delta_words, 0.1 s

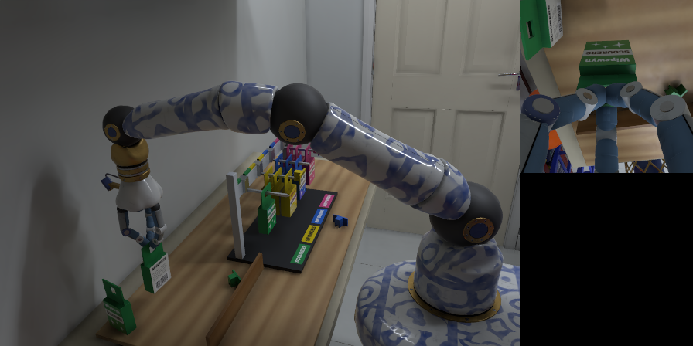R -266 478 730, 0 100 1, 87 0 49, 1, tips 0 -8 146, 7 3 146, -9 5 147. Base. Camera 673, -3 42 91, 100 7 0

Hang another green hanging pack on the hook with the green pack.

R right 18 up 1 away 6 ccw 9 close 1t500509496i489495494m513492492 B500500500
